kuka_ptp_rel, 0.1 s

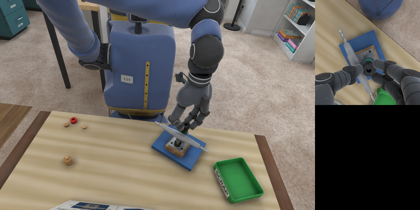R joints 143 3 -103 97 -73 52 65, 574 193 139, -1 -1 -100, -50 87 0, 17, tips 0 -20 176, 15 20 178, -15 19 177. Torso joints 226. Camera 1000 58 625, -72 6 -69, 0 100 8

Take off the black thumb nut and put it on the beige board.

PTP_REL {A1 1.00, A2 -0.15, A3 -1.34, A4 0.20, A5 2.06, A6 0.88, A7 -10.16}
GRIP(2.4)
